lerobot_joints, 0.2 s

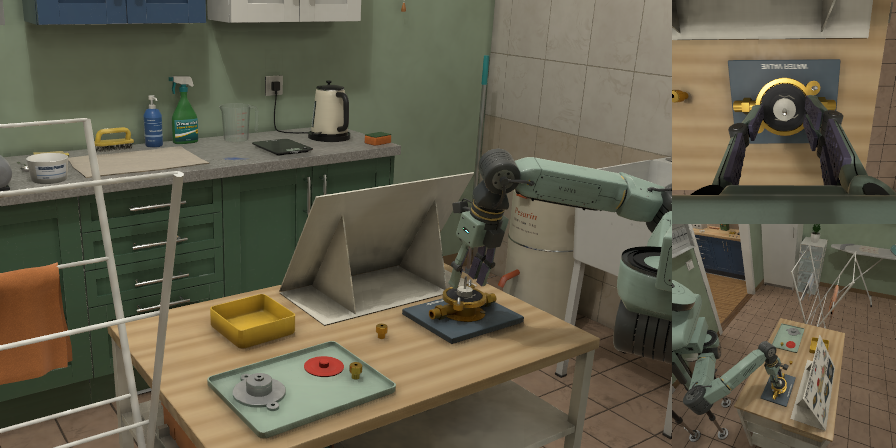R joints 90 102 -70 123 -82 93 61, 617 -190 99, 23 -11 -97, -43 -90 0, 53. Torso joints 618. Base. Camera 95 1178 681, 50 -81 -31, -85 -53 3
{"j1.pos": 89.8, "j2.pos": 101.7, "j3.pos": -69.6, "j4.pos": 122.9, "j5.pos": -81.7, "j6.pos": 93.2, "j7.pos": 61.3, "grip.pos": 44, "t1.pos": 617.6, "forward.pos": 0.0, "left.pos": 0.0, "turn_left.pos": 0.0}

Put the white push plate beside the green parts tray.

{"j1.pos": 89.8, "j2.pos": 101.6, "j3.pos": -69.9, "j4.pos": 123.2, "j5.pos": -82.1, "j6.pos": 93.0, "j7.pos": 61.7, "grip.pos": 44, "t1.pos": 617.6, "forward.pos": 0.1, "left.pos": -0.1, "turn_left.pos": 0.0}
